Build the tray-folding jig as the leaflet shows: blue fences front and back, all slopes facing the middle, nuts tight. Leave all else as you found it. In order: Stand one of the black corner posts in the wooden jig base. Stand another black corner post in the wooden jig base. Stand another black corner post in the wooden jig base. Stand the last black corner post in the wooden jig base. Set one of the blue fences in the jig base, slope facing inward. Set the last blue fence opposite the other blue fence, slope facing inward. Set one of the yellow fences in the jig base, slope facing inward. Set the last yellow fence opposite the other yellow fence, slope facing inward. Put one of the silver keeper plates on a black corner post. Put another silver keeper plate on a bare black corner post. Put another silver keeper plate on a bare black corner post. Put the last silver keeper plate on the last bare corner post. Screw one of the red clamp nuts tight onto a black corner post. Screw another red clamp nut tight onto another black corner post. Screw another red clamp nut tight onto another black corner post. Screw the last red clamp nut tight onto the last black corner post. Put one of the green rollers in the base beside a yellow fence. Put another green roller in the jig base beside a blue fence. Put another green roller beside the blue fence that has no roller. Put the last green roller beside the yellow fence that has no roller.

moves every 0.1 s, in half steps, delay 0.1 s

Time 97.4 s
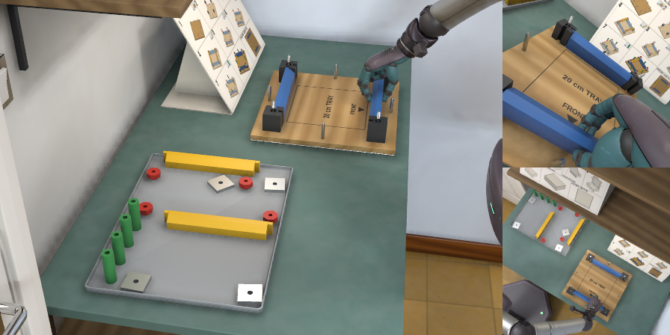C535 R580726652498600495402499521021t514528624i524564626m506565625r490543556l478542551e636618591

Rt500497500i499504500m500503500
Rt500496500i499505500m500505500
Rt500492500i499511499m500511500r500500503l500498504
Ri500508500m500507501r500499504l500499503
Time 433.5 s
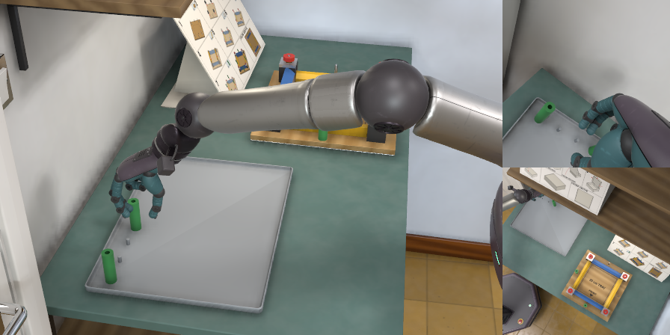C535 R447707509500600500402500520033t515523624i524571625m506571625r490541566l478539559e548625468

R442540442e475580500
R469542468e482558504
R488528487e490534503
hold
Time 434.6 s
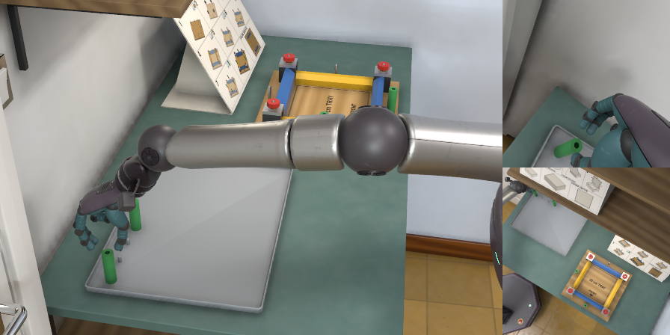C535 R434714497500600500402500519033t515523624i524571625m506571625r490541566l478539559e543640467

hold
hold
hold
R501516503500498500500
R501532503
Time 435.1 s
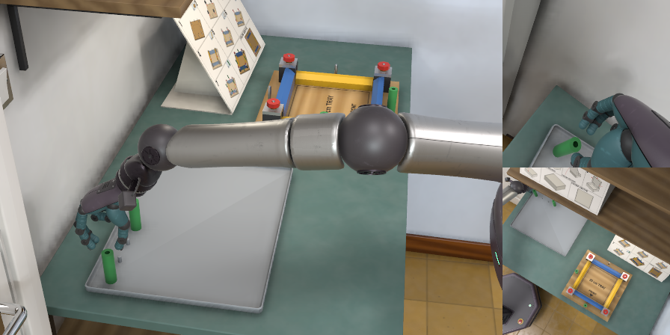C535 R435714498500600500402500519033t515523624i524571625m506571625r490541566l478539559e543640467

R501542503
R502536501
R504524501
hold
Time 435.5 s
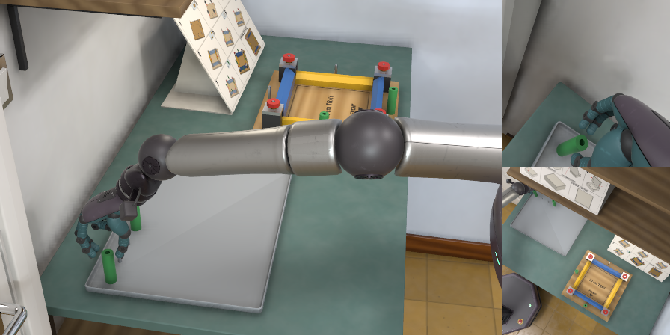C535 R434720498500600500402500518033t515523624i524571625m506571625r490541566l478539559e542643468

hold
hold
Rt500505500i500495500m500495500
Rt500511500i500489500m500488500
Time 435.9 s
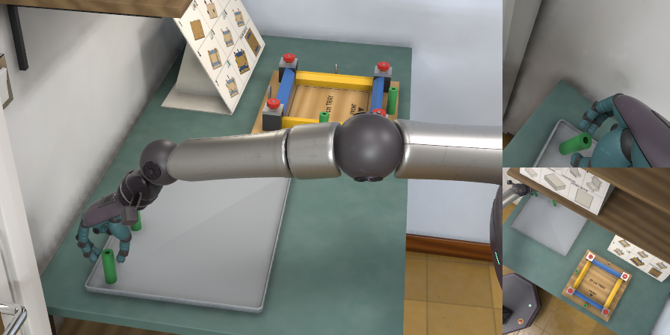C535 R435722498500600500402500518033t515523624i524571625m506571625r490541566l478539559e542644468

hold
Rt500501500i499500500m500499500
Rt501508498i499498499m500498498r500500498l501500499
Rt501516495i499494498m499494497r500500497l501500497
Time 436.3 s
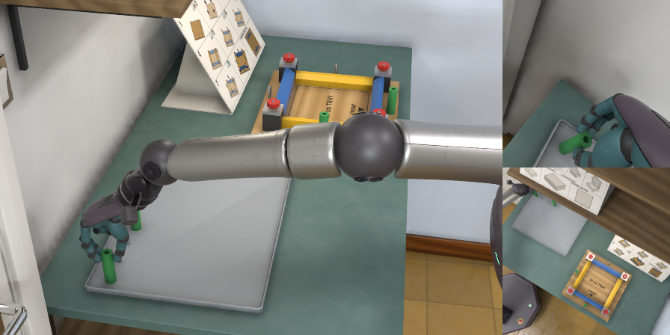C535 R435722498500600500402500518018t515530624i523564625m506563625r490541566l478539559e542644468

R502492501t502520493i499490497m499490496
R502468501i499490497r500500497
R504438501t501517494i499489497r500500497l500500498
R505402504l501501498
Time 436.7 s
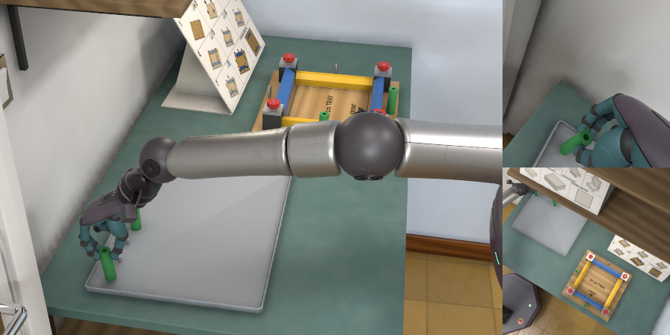C535 R434721498500600500402500518013t516534623i523563625m506561624r490540563l479539556e542643468

R509380510r500500497l501501498e515444501
R517368525l500501498e519434507
R529376546e521432514
R546406575498498499500r500501497l500500498e521434524
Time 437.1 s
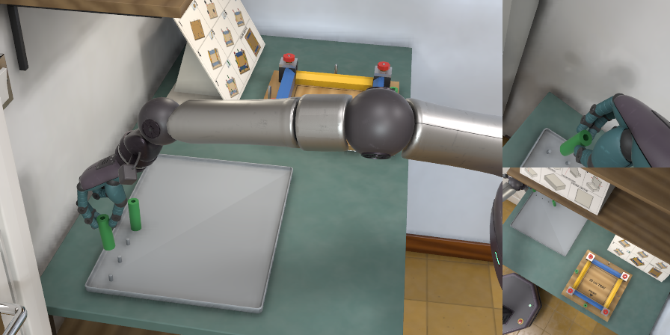C535 R436700500500600500402500518013t516534623i524563625m506561624r490540559l479541553e545634467

R563442600
R572472616
R576490622500498500500r499501499l500501499
R576496622
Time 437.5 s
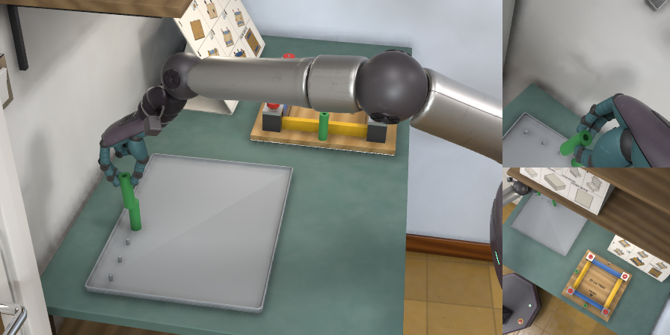C535 R445690516500600500401500517013t515534623i524563625m506561624r490541557l479540552e549622472

R576498624500498500500e517464561
R576498624500498500500r500501499e516470565
R576498624500498500500e515476567
R576500624500498500500e516480571
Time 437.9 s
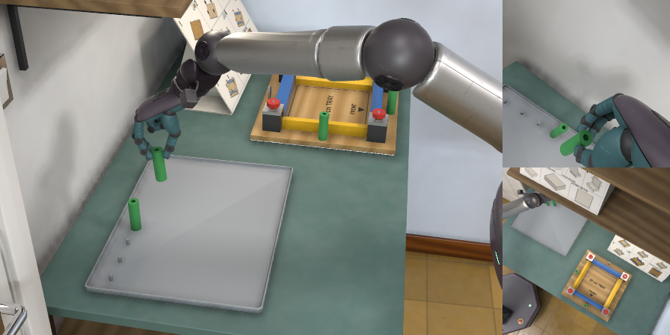C535 R458690537500600500401500516013t515534623i524563625m506561624r490542556l478542551e552614482

R578498624500498500500e515486573
R578498624500498500500e514490575
R578498622e516496575
R576498624500498500500e516502577
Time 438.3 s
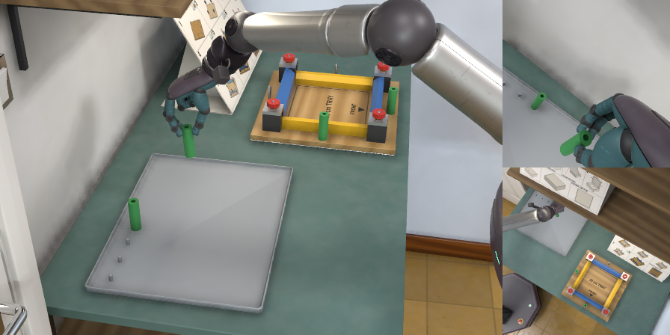C535 R470690558500600500401500515013t515534623i524563625m506561624r490543556l478542551e555611494

R575502619
R568516610500498500500
R557530592
R538528560i498489496
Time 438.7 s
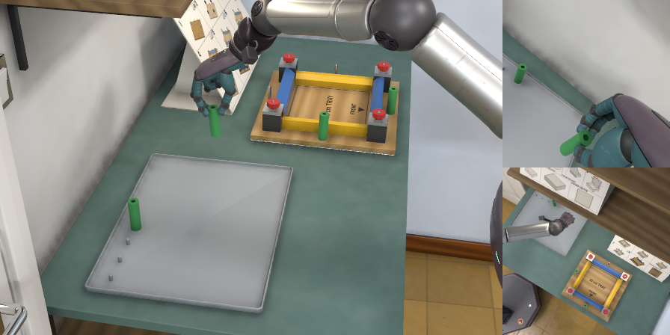C535 R482692578500600500401500514013t515534623i524563625m506561624r490543556l478542551e558612507

hold
hold
hold
hold
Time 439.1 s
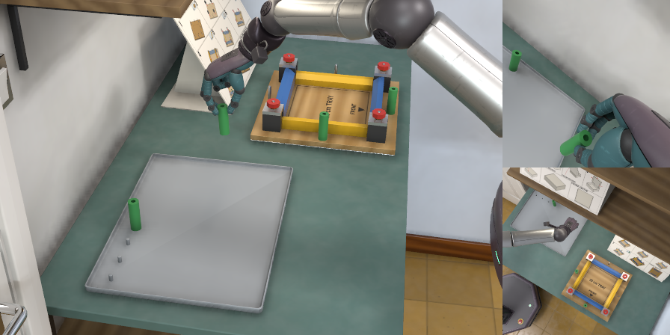C535 R486695583500600500401500514013t515534623i524562625m506560624r490543556l478542551e559614513

hold
hold
R501498496
hold
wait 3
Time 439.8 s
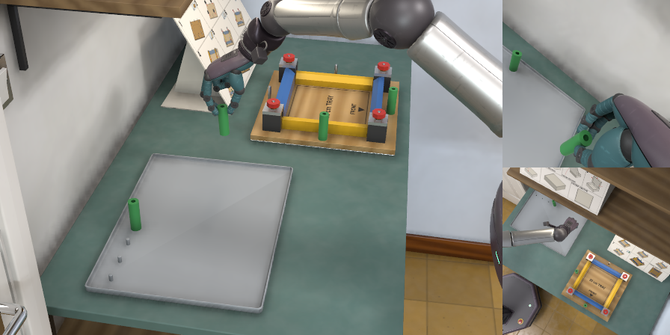C535 R486695583500600500401500514013t515534623i524562625m506560624r490543556l478542551e559613513

B500496500
B500486500
B499472500
B499459500
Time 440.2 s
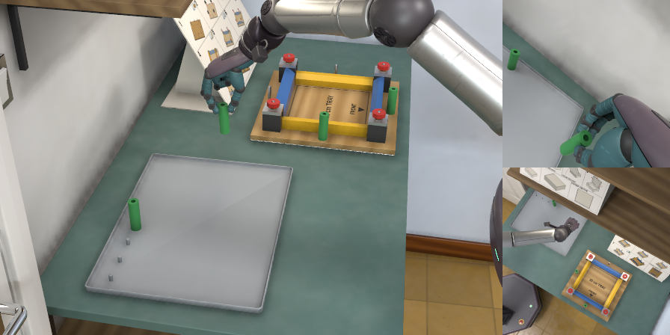C535 R486695586500600500401500514013t515534623i524562625m506560624r490543556l478542551e559613515

Rt501517494i498488496m500493498 B499448500
B499442500
B498439500
B498442500
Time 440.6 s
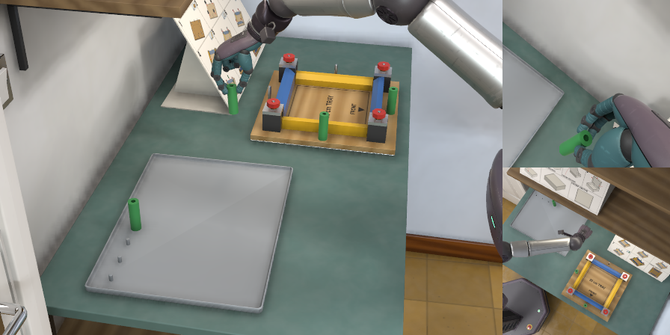C535 R491695609500600500401500514013t515534623i523562625m506561625r490543556l478542551e563614536

B498447500
B499457499
B499468499
R500498494 B500483500
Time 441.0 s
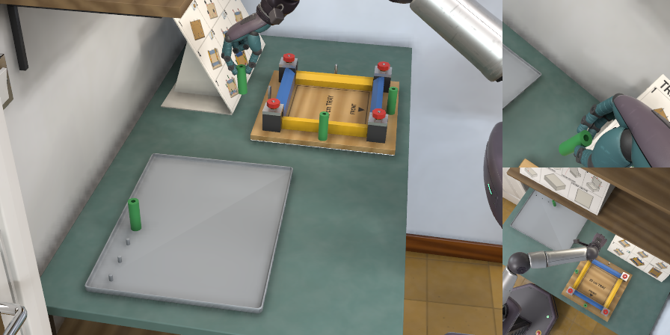C535 R495695631500600499401500514013t515534623i523562625m506561625r490543556l478542551e568613559

hold
hold
hold
hold
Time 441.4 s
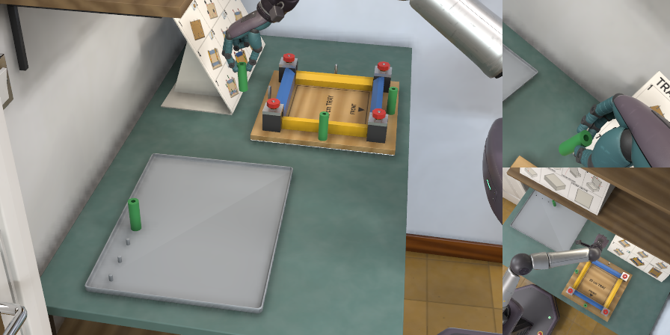C535 R495695632500600500401500514013t515534623i523562625m506561625r490543556l478542551e569613563

hold
hold
hold
hold
R516502522
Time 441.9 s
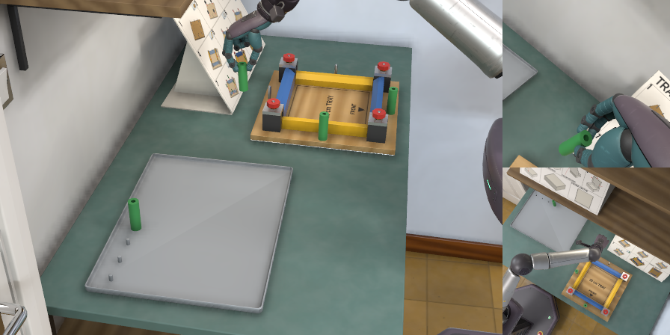C535 R496695633500600500401500514013t515534623i523562625m506561625r490543556l478542551e569614563

R530506547500498500500
R552512577500496500500
R562516596500494500500
R569520606
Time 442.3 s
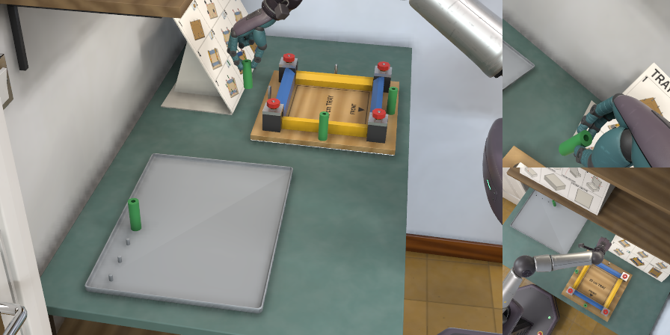C535 R499696639500600500401500513013t515534623i523562625m506561625r490543556l478542551e570615568

R568526604499494502500e524548583
R554538582
R538544555
R520534528
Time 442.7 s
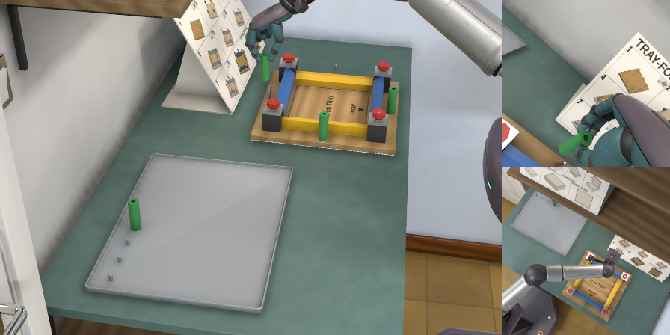C535 R510701657500600499400500510013t515534623i523562625m506561625r490543556l478542551e574622582

R511518510502500501500
R504504501
hold
hold
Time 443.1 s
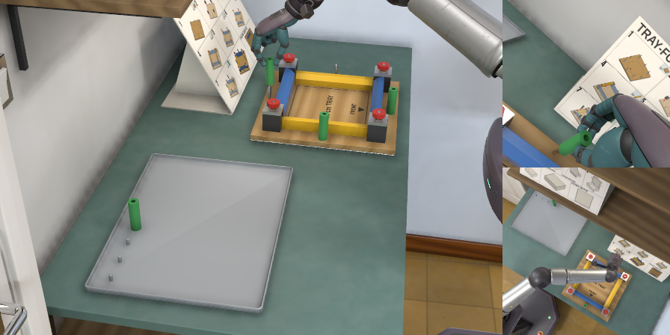C535 R512705660500600500400500509013t515534623i523562625m506561625r490543556l478542551e575625585

hold
hold
hold
R501496496
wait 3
R504500499500500506500
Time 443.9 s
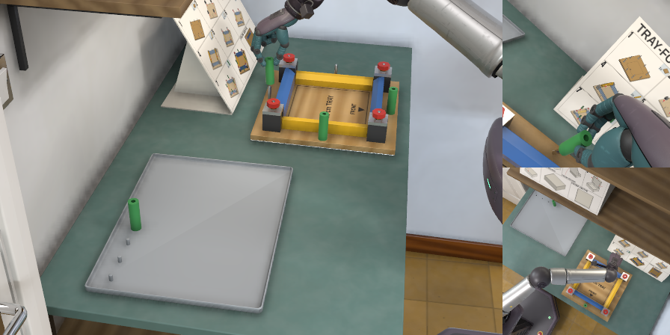C535 R512705660500600500400500509013t515534623i523562625m506561625r490543556l478542551e575625585

R508500501499500510500
R508504501499500510500
R507510498
R503516497
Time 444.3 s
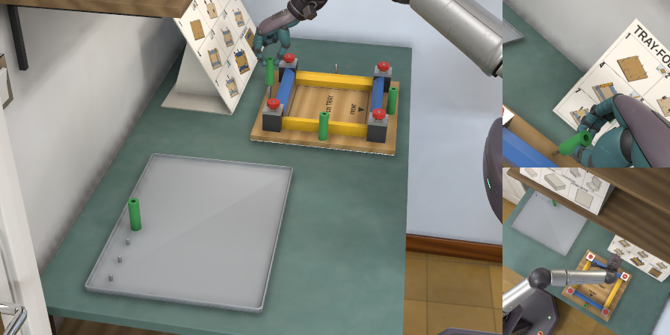C535 R513705660496600499401496509013t515534623i523562625m506561625r490543556l478542551e576624586

R503522497
R503530499
R503536499
R501540498
